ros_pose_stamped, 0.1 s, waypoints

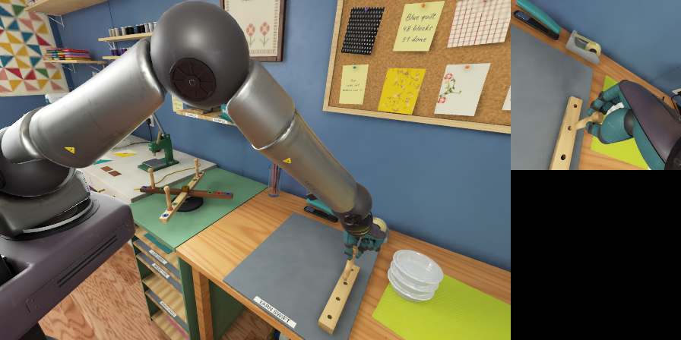R 321 -577 897, 1 0 -100, 81 -59 1, 7, tips 16 36 125, 24 58 125, 6 57 126, -9 40 59, -21 40 54. Base. Camera -187 -437 1328, 89 22 -40, 25 -97 2
pose: {position: {x: 0.3208, y: -0.5767, z: 0.8969}, orientation: {x: 0.891, y: 0.454, z: 0.002, w: 0.003}}
gripper: {position: 0.0068}
thumb: {thumb_x: 0.0156, thumb_y: 0.0356, thumb_z: 0.1245}
index: {index_x: 0.0237, index_y: 0.0576, index_z: 0.1254}
middle: {middle_x: 0.0058, middle_y: 0.0571, middle_z: 0.1261}
ring: {ring_x: -0.0095, ring_y: 0.0401, ring_z: 0.0594}
little: {little_x: -0.0209, little_y: 0.0398, little_z: 0.0539}
base: {forward: 0.0000, left: 0.0000, turn_left: 0.000}

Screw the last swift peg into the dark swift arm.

pose: {position: {x: 0.3202, y: -0.5767, z: 0.9203}, orientation: {x: 0.889, y: 0.458, z: -0.002, w: 0.001}}
gripper: {position: 0.0000}
thumb: {thumb_x: 0.0160, thumb_y: 0.0454, thumb_z: 0.1216}
index: {index_x: 0.0228, index_y: 0.0533, index_z: 0.1239}
middle: {middle_x: 0.0057, middle_y: 0.0512, middle_z: 0.1237}
ring: {ring_x: -0.0095, ring_y: 0.0401, ring_z: 0.0582}
little: {little_x: -0.0207, little_y: 0.0395, little_z: 0.0527}
base: {forward: 0.0001, left: 0.0000, turn_left: 0.000}
